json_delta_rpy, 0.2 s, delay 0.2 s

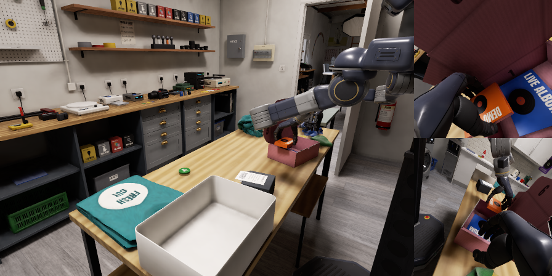R 443 -223 937, -21 19 -96, -14 96 23, 30, tips 15 24 125, 21 69 126, 4 69 126, -12 70 122, -28 72 109. L 440 29 915, -1 0 -100, -98 -20 1, 65, tips 15 -2 125, 21 -82 125, 4 -82 125, -13 -83 122, -28 -79 109. Base. Camera -311 983 1336, 80 -50 -33, -53 -85 -1

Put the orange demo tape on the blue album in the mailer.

{"right": {"position": {"x": -0.1, "y": -0.4, "z": -0.1}}, "left": {"position": {"x": 6.2, "y": -31.9, "z": -17.2}, "rotation": {"roll": 0.0, "pitch": -0.3, "yaw": -2.0}, "grip": 0.53}}
